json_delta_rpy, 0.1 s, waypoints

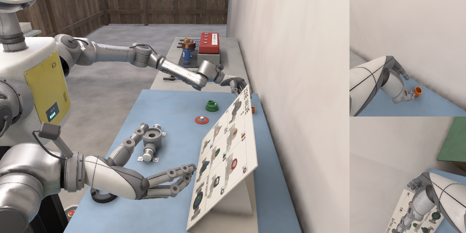R 518 -375 334, 65 76 4, 70 -57 -43, 104, tips 9 -10 133, 25 112 135, 7 113 135, -11 113 131. L 860 357 62, 47 -62 -63, -80 -60 0, 21, tips 14 -24 134, 16 -77 135, 7 -47 80, -11 -43 71. Base. Camera 551 -757 637, -3 85 -52, 100 2 -2

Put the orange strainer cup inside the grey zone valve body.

{"right": {"position": {"x": 0.1, "y": -0.3, "z": -0.2}, "rotation": {"roll": 0.0, "pitch": -0.1, "yaw": 0.0}}, "left": {"position": {"x": 11.6, "y": -19.3, "z": -18.1}, "rotation": {"roll": 0.0, "pitch": 0.0, "yaw": 0.1}, "thumb": {"thumb_x": 0.2, "thumb_y": 0.0, "thumb_z": 0.1}, "index": {"index_x": -0.2, "index_y": -0.1, "index_z": 0.0}, "middle": {"middle_x": 0.6, "middle_y": -0.1, "middle_z": 0.2}, "ring": {"ring_x": -0.2, "ring_y": 0.0, "ring_z": 0.4}}, "base": {"forward": 0.1, "left": 0.3, "turn_left": 0.0}}
